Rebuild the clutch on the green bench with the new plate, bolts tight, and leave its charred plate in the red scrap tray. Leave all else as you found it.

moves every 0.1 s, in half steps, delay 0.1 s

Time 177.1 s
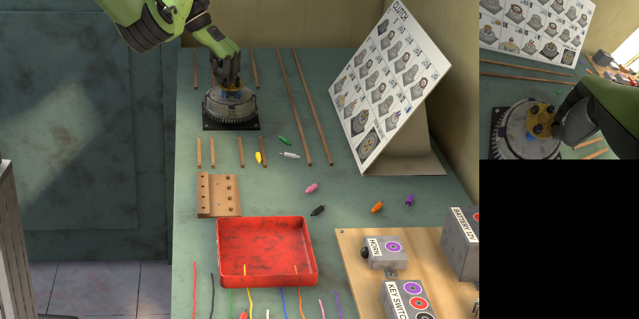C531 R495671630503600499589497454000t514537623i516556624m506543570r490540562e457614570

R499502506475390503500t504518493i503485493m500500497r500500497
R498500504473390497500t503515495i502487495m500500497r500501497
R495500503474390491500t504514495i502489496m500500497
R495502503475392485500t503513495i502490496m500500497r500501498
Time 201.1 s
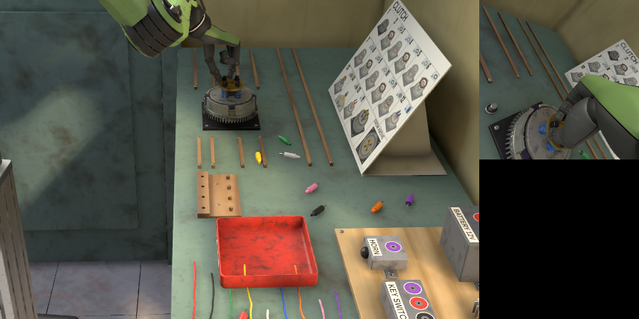C531 R494671637514598486584496555007t516531624i515562625m507544565r490541560e462610557

R500492500m500499507r500499505
R500488500499500498500m500500505r500500504
R498484501m500500505
R498478501501502497500
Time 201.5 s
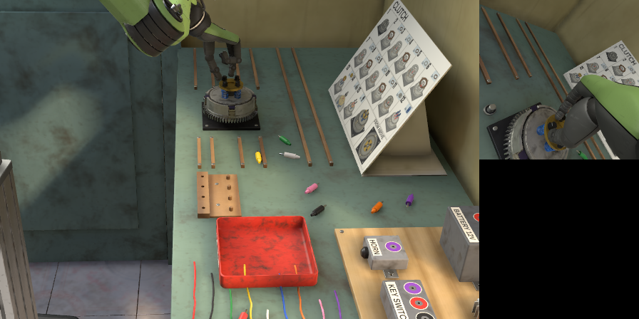C531 R494669637515598486584495555008t516530625i516564626m507544573r490540565e463610557

R498472501501502497500
R499474498499500496500
R499478498
R499488498
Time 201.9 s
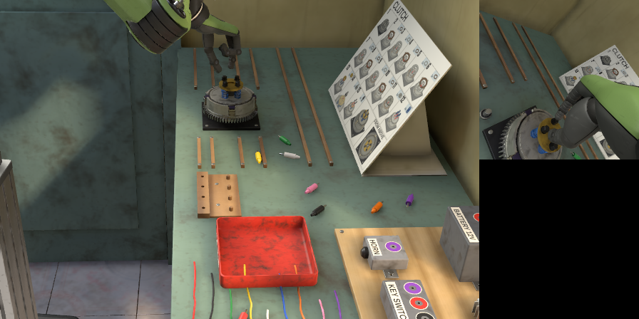C531 R494664637518597486584493554008t516530625i516564626m507544574r490540566e464608556

R498496501500502500500
hold
R500500500500500500500
B500500499
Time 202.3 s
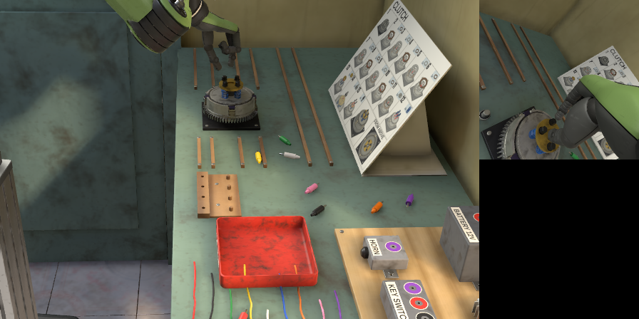C531 R494663637518597486584493554008t516530625i516564626m507544574r490540566e465608556

B500500492
B500500482
B500500478
hold
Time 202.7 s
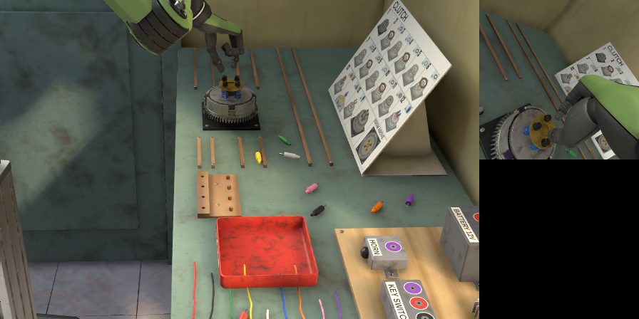C531 R496663633517597485585492551008t516530625i516564626m507544574r490540566e465608554

hold
hold
Ri499500500 B500500500
Rt499495501i499506501m499500505
